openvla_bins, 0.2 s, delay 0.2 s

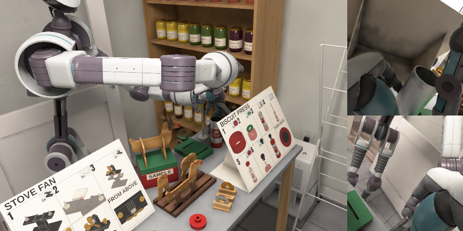R 138 -27 1460, 0 87 49, -93 -18 32, 10, tips 21 36 153, 24 79 155, 9 54 93. L 207 81 1453, -47 82 -32, -79 -23 56, 28, tips 21 -26 153, 22 -94 154, 9 -54 92. Base. Camera 840, -8 -88 -47

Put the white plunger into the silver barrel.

128 128 128 128 128 128 3 128 131 128 128 126 128 128 128 128 128 128 128 128 128 128 23 128 126 127 128 129 128 128 128 125 128 128 128
